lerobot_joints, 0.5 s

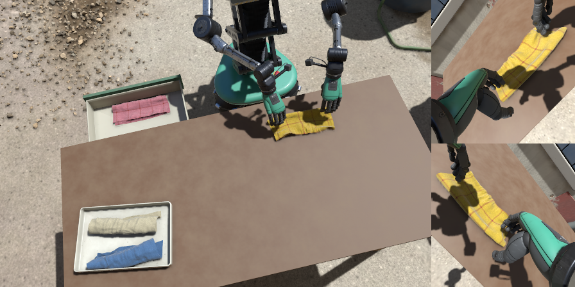R joints 70 19 -55 65 45 -68 19, 671 -91 852, -8 -3 -100, 95 28 -9, 60, tips 15 9 125, 21 84 126, 4 84 125, -12 85 122, -28 87 109. L joints 57 13 -31 69 29 -76 8, 664 119 848, -9 2 -100, -96 27 9, 60, tips 15 -9 124, 21 -84 125, 4 -84 125, -12 -85 122, -28 -87 109. Torso joints 229. Base. Camera 1357 -395 2154, -42 2 -91, 20 98 -7
{"right_j1.pos": 69.5, "right_j2.pos": 19.4, "right_j3.pos": -54.9, "right_j4.pos": 64.9, "right_j5.pos": 44.8, "right_j6.pos": -68.1, "right_j7.pos": 19.1, "right_grip.pos": 62, "right_thumb_x.pos": 15.1, "right_thumb_y.pos": 9.2, "right_thumb_z.pos": 124.6, "right_index_x.pos": 21.4, "right_index_y.pos": 84.3, "right_index_z.pos": 125.7, "right_middle_x.pos": 3.8, "right_middle_y.pos": 83.9, "right_middle_z.pos": 125.3, "right_ring_x.pos": -12.2, "right_ring_y.pos": 84.8, "right_ring_z.pos": 121.6, "right_little_x.pos": -28.0, "right_little_y.pos": 87.0, "right_little_z.pos": 109.0, "left_j1.pos": 57.3, "left_j2.pos": 13.0, "left_j3.pos": -30.8, "left_j4.pos": 68.8, "left_j5.pos": 28.5, "left_j6.pos": -76.1, "left_j7.pos": 7.7, "left_grip.pos": 62, "left_thumb_x.pos": 14.8, "left_thumb_y.pos": -9.5, "left_thumb_z.pos": 124.1, "left_index_x.pos": 21.3, "left_index_y.pos": -84.2, "left_index_z.pos": 125.4, "left_middle_x.pos": 4.0, "left_middle_y.pos": -84.1, "left_middle_z.pos": 124.9, "left_ring_x.pos": -12.1, "left_ring_y.pos": -84.9, "left_ring_z.pos": 121.5, "left_little_x.pos": -28.0, "left_little_y.pos": -86.7, "left_little_z.pos": 109.5, "t1.pos": 228.7, "forward.pos": 0.0, "left.pos": 0.0, "turn_left.pos": 0.0}

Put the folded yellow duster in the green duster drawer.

{"right_j1.pos": 68.2, "right_j2.pos": 18.5, "right_j3.pos": -55.3, "right_j4.pos": 62.9, "right_j5.pos": 43.7, "right_j6.pos": -65.3, "right_j7.pos": 18.7, "right_grip.pos": 63, "right_thumb_x.pos": 15.1, "right_thumb_y.pos": 8.9, "right_thumb_z.pos": 124.5, "right_index_x.pos": 21.4, "right_index_y.pos": 84.4, "right_index_z.pos": 125.7, "right_middle_x.pos": 3.8, "right_middle_y.pos": 84.1, "right_middle_z.pos": 125.4, "right_ring_x.pos": -12.2, "right_ring_y.pos": 84.9, "right_ring_z.pos": 121.6, "right_little_x.pos": -27.9, "right_little_y.pos": 87.0, "right_little_z.pos": 109.0, "left_j1.pos": 56.3, "left_j2.pos": 12.7, "left_j3.pos": -31.1, "left_j4.pos": 67.1, "left_j5.pos": 28.0, "left_j6.pos": -73.5, "left_j7.pos": 7.2, "left_grip.pos": 62, "left_thumb_x.pos": 14.9, "left_thumb_y.pos": -9.3, "left_thumb_z.pos": 124.1, "left_index_x.pos": 21.3, "left_index_y.pos": -84.4, "left_index_z.pos": 125.4, "left_middle_x.pos": 4.1, "left_middle_y.pos": -84.3, "left_middle_z.pos": 124.9, "left_ring_x.pos": -12.1, "left_ring_y.pos": -85.1, "left_ring_z.pos": 121.5, "left_little_x.pos": -27.9, "left_little_y.pos": -86.7, "left_little_z.pos": 109.5, "t1.pos": 228.7, "forward.pos": 0.0, "left.pos": -0.1, "turn_left.pos": 0.0}
